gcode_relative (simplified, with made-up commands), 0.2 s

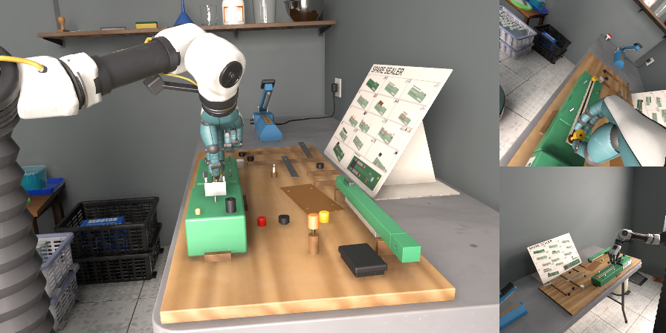R 436 -337 105, 0 0 -100, 58 82 0, 11, tips 15 32 124, 24 58 126, 6 59 125, -11 43 56, -22 42 51. Base. Camera 29 -969 315, 59 76 -27, 78 -62 -5

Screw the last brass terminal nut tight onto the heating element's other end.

G91 G1 X-0.5 Y-0.2 Z-4.1 A0.0 B0.0 C0.0 S0.0
